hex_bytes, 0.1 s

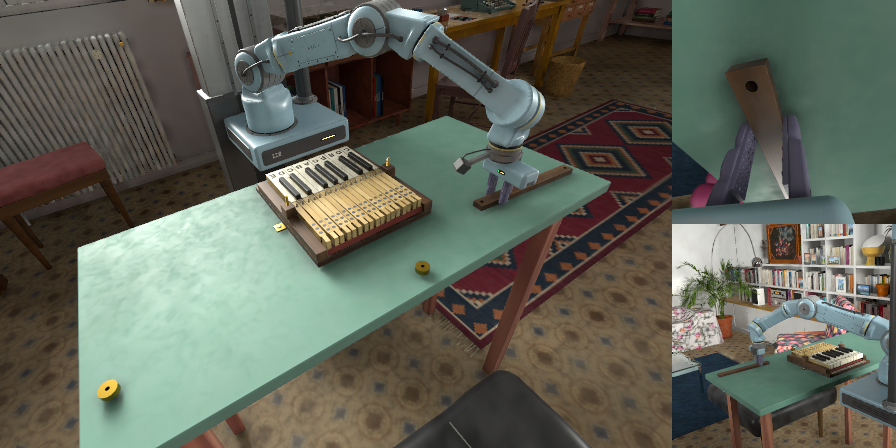R 317 461 650, -1 100 0, -45 -1 89, 25. Base. Camera 479, -5 63 78, 100 8 0

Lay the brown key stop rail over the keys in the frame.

801800772800800800FFF800800800
